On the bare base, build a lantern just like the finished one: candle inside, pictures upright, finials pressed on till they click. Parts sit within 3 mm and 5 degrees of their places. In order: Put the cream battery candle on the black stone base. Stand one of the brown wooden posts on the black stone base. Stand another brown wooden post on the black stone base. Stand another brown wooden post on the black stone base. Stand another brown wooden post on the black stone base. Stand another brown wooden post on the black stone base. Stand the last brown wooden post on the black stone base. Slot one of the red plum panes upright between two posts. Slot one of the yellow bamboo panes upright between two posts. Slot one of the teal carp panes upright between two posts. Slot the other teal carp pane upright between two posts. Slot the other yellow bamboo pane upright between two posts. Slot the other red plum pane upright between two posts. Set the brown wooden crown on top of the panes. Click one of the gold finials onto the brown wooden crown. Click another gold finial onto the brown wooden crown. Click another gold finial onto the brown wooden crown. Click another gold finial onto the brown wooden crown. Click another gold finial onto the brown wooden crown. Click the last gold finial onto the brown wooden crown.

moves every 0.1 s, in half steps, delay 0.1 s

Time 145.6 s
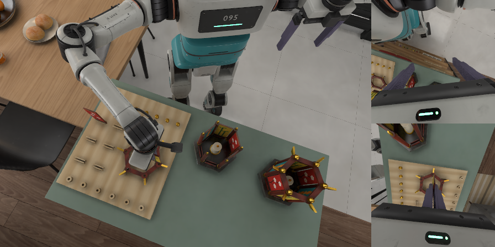C570 R480684282500600500466500406004e434617341 L604649374500600500599500517128e667613399

R607480496
R606480495
R606480495e583480472
R606480495
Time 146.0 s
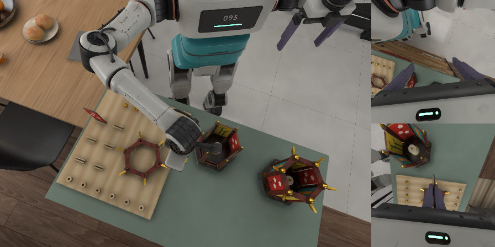C570 R507679281500600500466500406004e451614333 L604649374500600500599500517128e667613399

R606480495
R602484496
R585492497
R566504497
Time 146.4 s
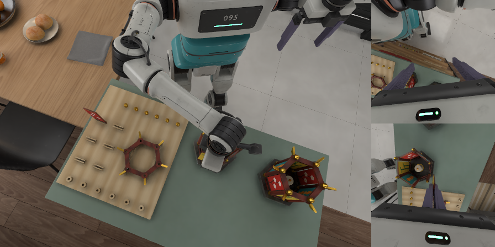C570 R530675280500600500466500406004e471612329 L604649374500600500599500517128e668613399

R538524499
R516546503
R503560505
R502566507
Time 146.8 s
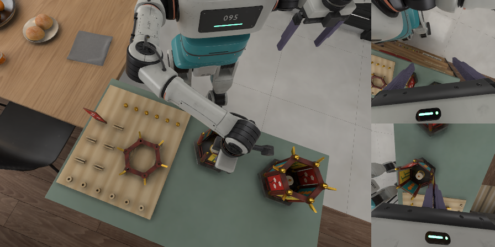C570 R537682280500600500466500406004e479614328 L604649374500600500599500517128e668613399

R503568508
R503562508
R500544506
R500526503
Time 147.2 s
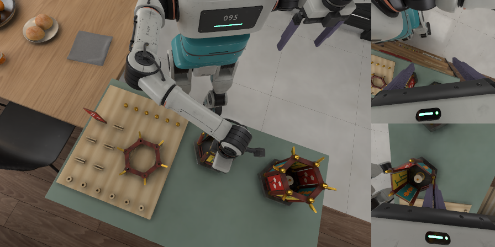C570 R538696282500600500466500406004e477621326 L604649374500600500599500517128e668613399

R502510501
hold
R500500500
hold
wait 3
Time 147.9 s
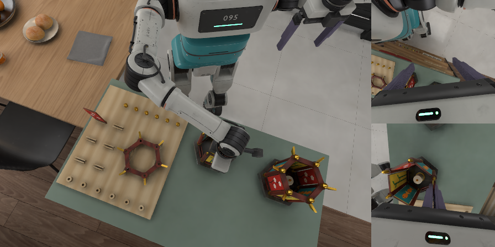C570 R538698282500600500466500406004e477622326 L604649374500600500599500517128e668613399

R500504503
R502508504
R500510503
R502510501
R500512500
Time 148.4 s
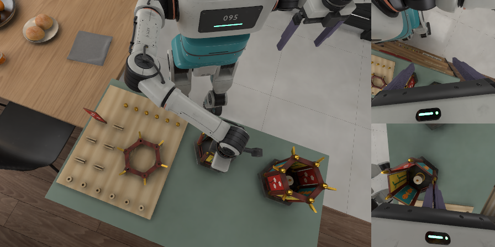C570 R538699283500600500466500406004e476623325 L604649374500600500599500517128e668613399

R500514500
R500514500
R500514500
hold
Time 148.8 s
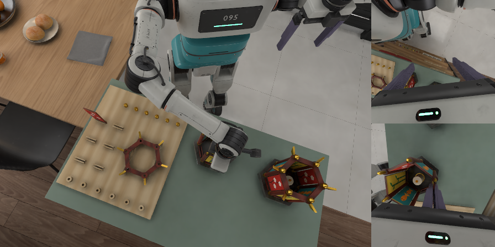C570 R538702283500600500466500406004e477624325 L604649374500600500599500517128e668613399

hold
hold
R500502500502498501510
R500502500502498501505
R499502502500500500500
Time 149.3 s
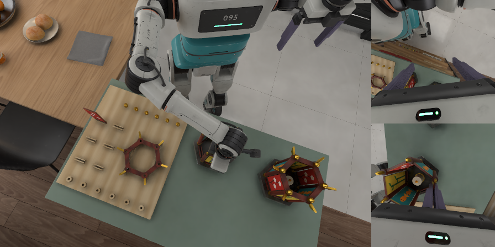C570 R538703283500600500466500406004e477625325 L604649374500600500599500517128e668613399

hold
hold
hold
hold
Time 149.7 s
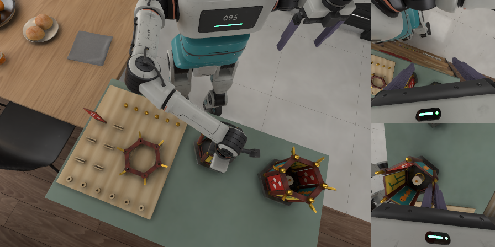C570 R538704283500600500466500406008e477625325 L604649374500600500599500517128e668613399

hold
R500488500
R500474500
R500466500
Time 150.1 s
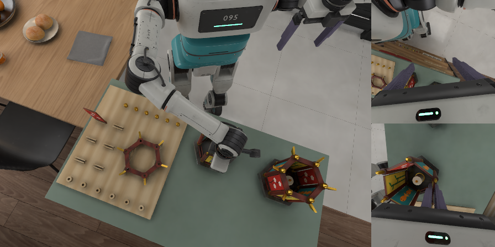C570 R538703283500600500466500406008e477624325 L604649374500600500599500517128e668613399

R501466498e503476505
R501472498e505480504
R500478500
R500482500
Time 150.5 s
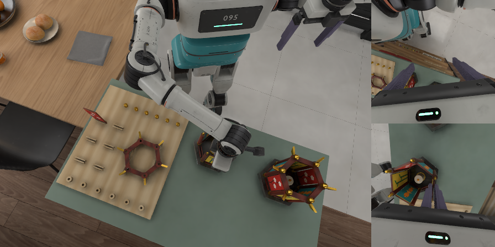C570 R538696283500600500466500406008e477620326 L604649374500600500599500517128e668613399

R498480499
R500468500
R496454502500500500505
R483448507
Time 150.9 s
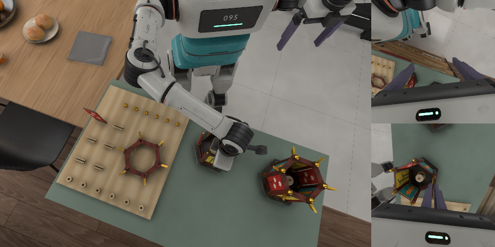C570 R538690283500600500466500406008e477618327 L604649374500600500599500517128e668613399

R464452514
R436470524
R414488534
R402500539
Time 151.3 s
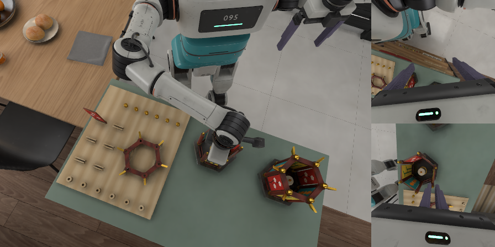C570 R530681286500600500466500406013e468613329 L604649374500600500599500517128e668613399

R399508539502500501504
R399512539e403504540
R398512541502502501503e408506547
R398512541e410514551
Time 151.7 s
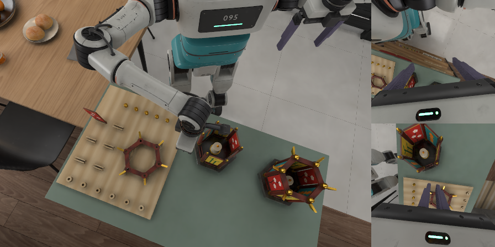C570 R508682294500600499466499406017e445613336 L604649374500600500599500517128e668613399

R398512541e413522557
R399512539e420524560
R399512539502500501505e426528566
R399512539e434530569
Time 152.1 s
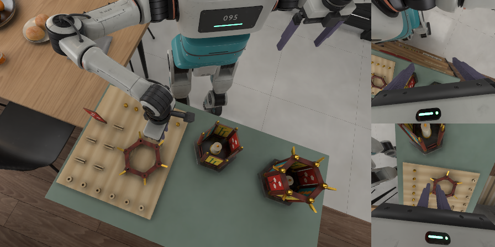C570 R488684302500600499466499406020e425617349 L604649374500600500599500517128e668613399

R399512539
R399510539
R399510539502500501505
R399510539
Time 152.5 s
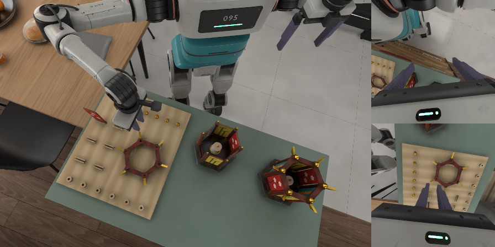C570 R466686310500600499466499406025e411626366 L604649374500600500599500517128e668613399

R399512539
R399512539
R399510539502500501504
R399510539
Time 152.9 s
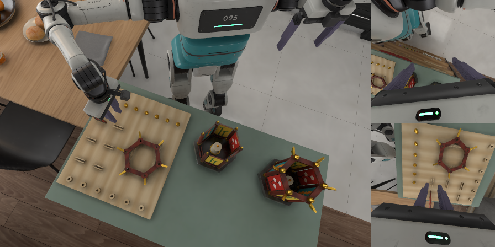C570 R441689320501600499466500406030e403637384 L604649374500600500599500517128e668613399

R400514538
R416520532e500536548
R436524524e502530534
R464524511
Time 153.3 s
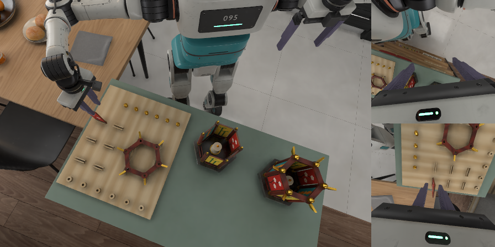C570 R422692328501600499466500406034e401647398 L604649374500600500599500517128e668613399

R486520504500502503503
R497510500
R500502500502500501500
R500500500
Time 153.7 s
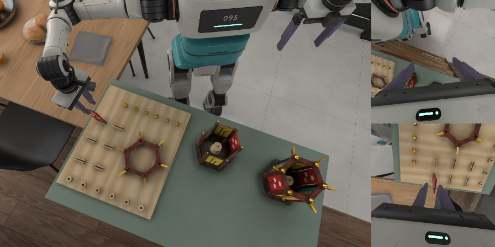C570 R415697330500600500465500406034e402649402 L604649374500600500599500517128e668613399

hold
hold
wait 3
R500510497
R500522497498498499485
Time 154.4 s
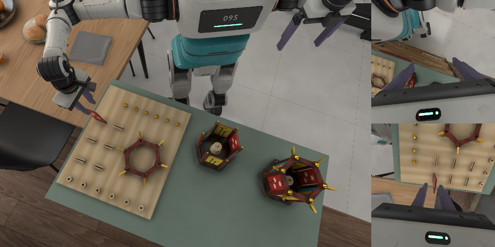C570 R415697330500600500465500406037e402649401 L604649374500600500599500517128e668613399

R500538497
R498548499500500500480
R498542499500500500500
R500526500
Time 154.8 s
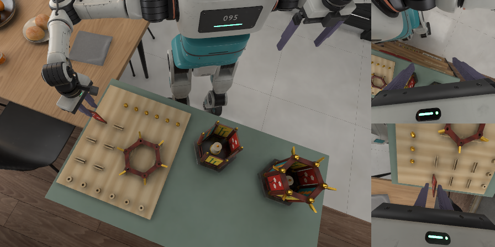C570 R415704330500600500466500406018e402649403 L604649374500600500599500517128e668613399

R500512500
R500504500
hold
R500500500500500500483
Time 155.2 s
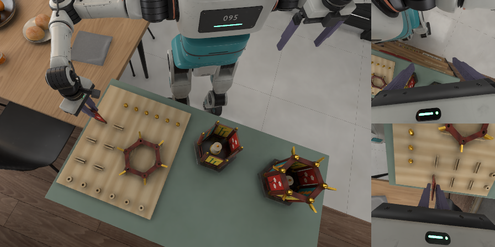C570 R415708330500600500466500406017e402649403 L604649374500600500599500517128e668613399

hold
hold
hold
hold
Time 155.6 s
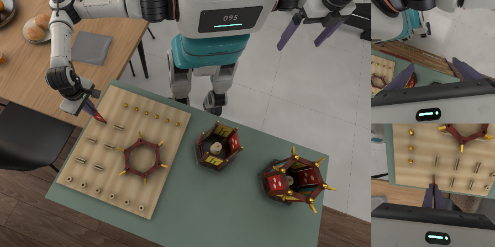C570 R415708330500600500466500406005e402649403 L604649374500600500599500517128e668613399

hold
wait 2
R500486500
R501472498e501506493
R508460497500504500500
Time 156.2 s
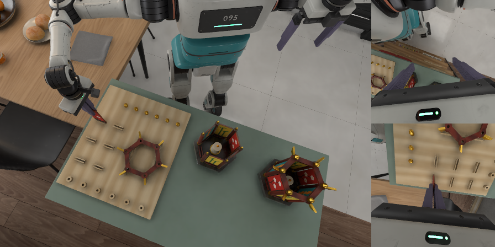C570 R415707330500600500466500406004e402649403 L604649374500600500599500517128e668613399

R518456495500508500500
R547460486500514500500
R575468475502522501500
R593474470503526500500
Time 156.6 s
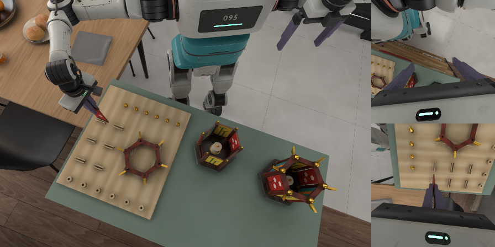C570 R423697327500600499458499409004e402647399 L604649374500600500599500517128e668613399

R600478468501526498500
R601478467498526499500
R601476467498528499500
R604476466500528497500e528442423
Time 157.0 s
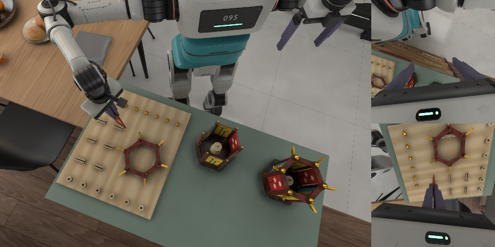C570 R442693321499600500443500418004e403637384 L604649374500600500599500517128e668613399

R604476466500528497500e536444420
R601474464498528499500e542448422
R601478467498528499500e552448423
R601476467498528499500e559450427
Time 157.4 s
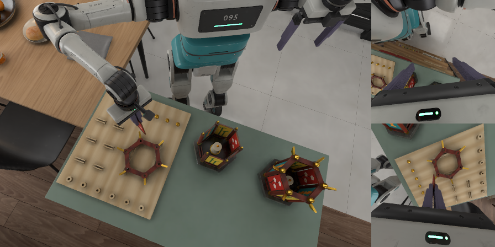C570 R467687313499600500425500434004e411625365 L604649374500600500599500517128e668613399

R603476465498528499500e566454431
R603476465498526499500e572456436
R601474467498526499500
R601474467500528497500
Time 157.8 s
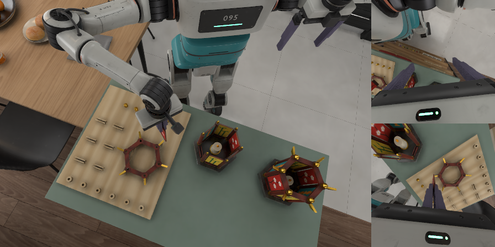C570 R487682306499600500414499449004e427614349 L604649374500600500599500517128e668613399

R601476467498528499500
R601478467498526499500
R598478467498526499500
R583488472498522499500
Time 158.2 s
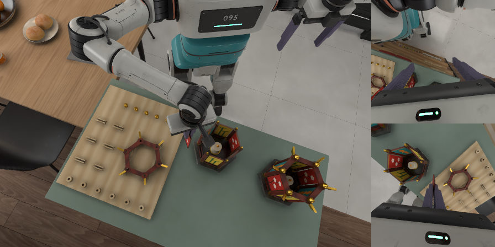C570 R513676298500600501404500471004e446608338 L604649374500600500599500517128e667613399

R564500479498516499500
R536522486498512499500
R515542495e512510492
R508558499500502500500e505518491
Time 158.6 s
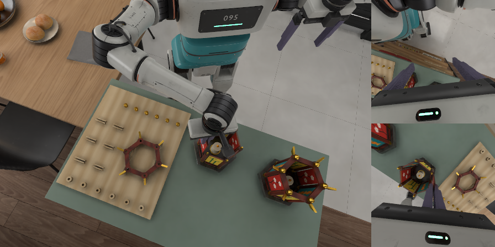C570 R525678294500600500402500482004e460607333 L604649374500600500599500517128e668613399

R507566501e506522490
R509570502
R509564502
R504546501498500499500
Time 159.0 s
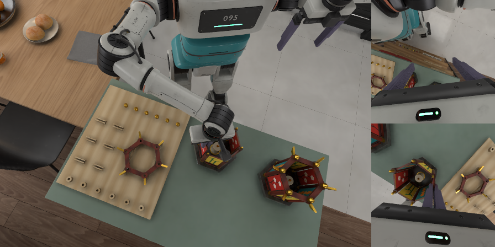C570 R527693295499600501402499483004e462612330 L604649374500600500599500517128e668613399

R503526500
R500512500
hold
R500500500
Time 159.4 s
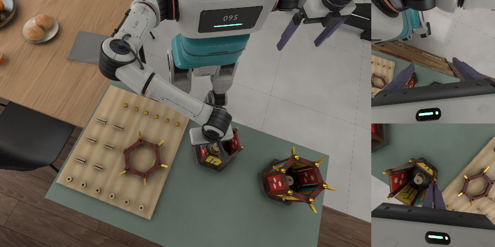C570 R527698295500600500402500483004e462615329 L604649374500600500599500517128e668613399

hold
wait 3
R500498503
R500496506
R500500503
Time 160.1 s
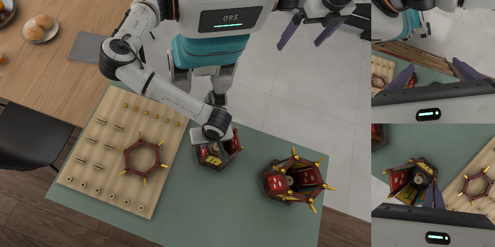C570 R527698295500600500402500483004e462615329 L604649374500600500599500517128e668613399

R500506500
R500512500
R500516500
R500516500
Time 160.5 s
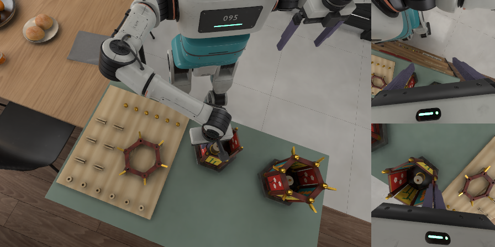C570 R527700295500600500402500483004e462615329 L604649374500600500599500517128e668613399

R500514500
R500508500
hold
hold
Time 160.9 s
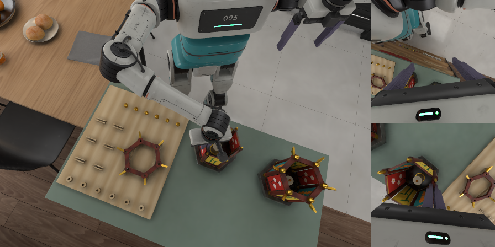C570 R527702295500600500402500483004e462617329 L604649374500600500599500517128e668613399

R500500500500498500510
R500500500500498500505
R500500500500500500500
hold
hold
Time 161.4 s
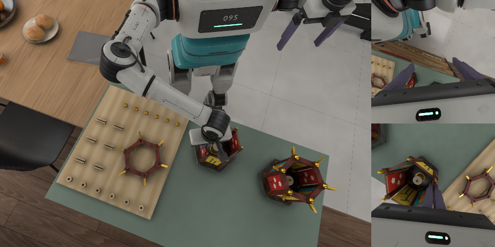C570 R527702295500600500402500482014e462617329 L604649374500600500599500517128e668613399

hold
hold
hold
hold
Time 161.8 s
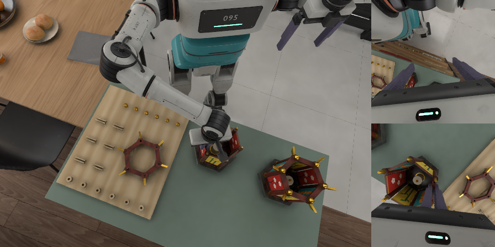C570 R527702295500600500402500482008e462617329 L604649374500600500599500517128e668613399

R500486500
R500472500
R500466500
R500468500
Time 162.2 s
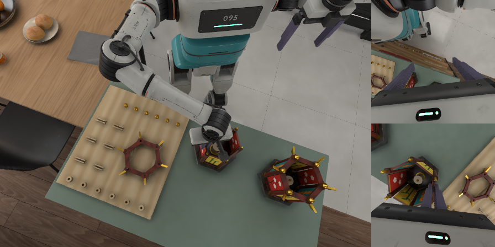C570 R527699295500600500402500482008e462615329 L604649374500600500599500517128e668613399

R500474500
R501480498
R500482500
R500480500
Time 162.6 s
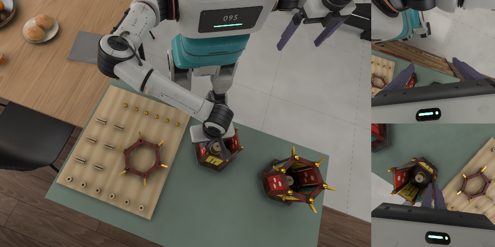C570 R527693295500600500402500482008e462613330 L604649374500600500599500517128e668613399

R499470502500498500500
R496464502500496500504
R482478503500490500500
R468498504500484500509
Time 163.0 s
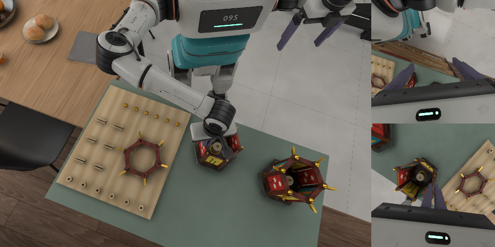C570 R527687295500600500402500481008e461611331 L604649374500600500599500517128e668613399

R449522506500476500500
R437538508502468501507
R430546510502464501500e440520517
R428548512500464500506
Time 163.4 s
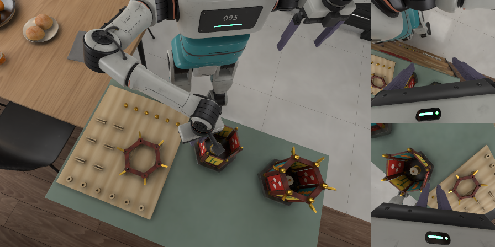C570 R516691297500600500407500463023e452613333 L604649374500600500599500517128e668613399

R428548512500464500500
R427550510500464500505
R427550510500464500500
R427548510500464500506
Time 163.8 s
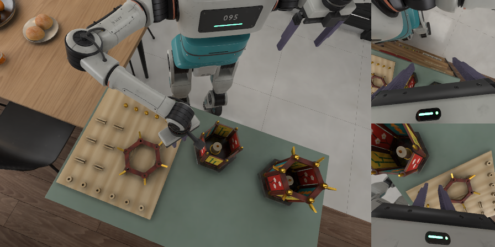C570 R500701299500600500421500439034e438619338 L604649374500600500599500517128e668613399

R427548510502464501500
R427548510500464500506
R427548510500464500500e457520537
R430548510500464500504
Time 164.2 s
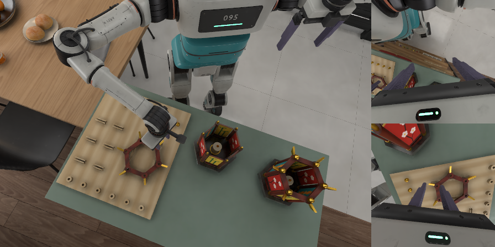C570 R484712301500600500441500419046e426626346 L604649374500600500599500517128e668613399

R442546508499468502500
R458546506499474502500
R478536504502484501500
R493522499500492500500
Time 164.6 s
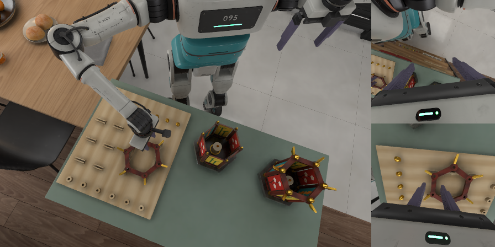C570 R471723303500600500463500407050e420630352 L604649374500600500599500517128e668613399

R500512500
hold
hold
hold
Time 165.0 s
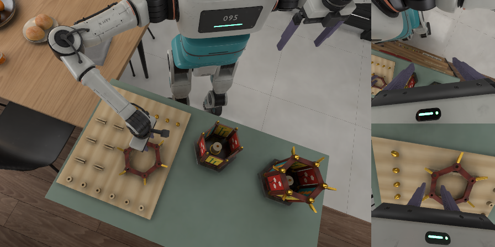C570 R471726303500600500466500406050e419631352 L604649374500600500599500517128e668613399

hold
R501512498502500501492
R501526498502500501480
R501530498
R501526498
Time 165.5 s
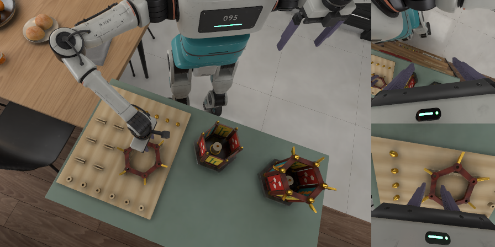C570 R471729303500600501466500406050e421632350 L604649374500600500599500517128e668613399

R500516500
hold
hold
R500500500500500500470
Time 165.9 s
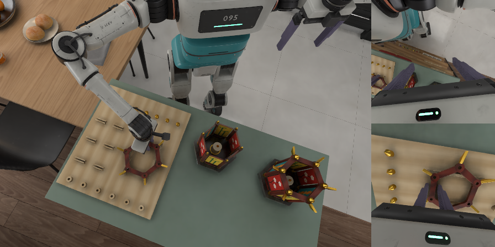C570 R471732303500600501466500406030e421634349 L604649374500600500599500517128e668613399

hold
hold
hold
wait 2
R500486500
